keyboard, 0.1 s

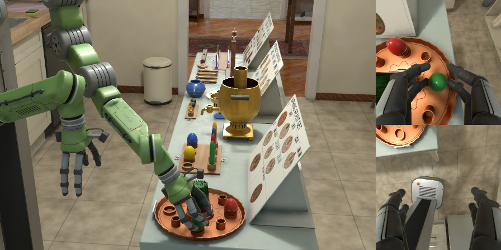R -280 668 1186, 6 100 4, -18 5 -98, 126, tips 18 -74 147, 18 74 147, -18 74 147, -18 -74 147. L 42 819 1205, 56 82 -12, -21 0 -98, 32, tips 18 24 146, 18 -24 147, -18 -26 147, -18 26 147. Base. Camera 869, 0 40 92, 100 0 0

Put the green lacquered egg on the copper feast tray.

L> f1 w1
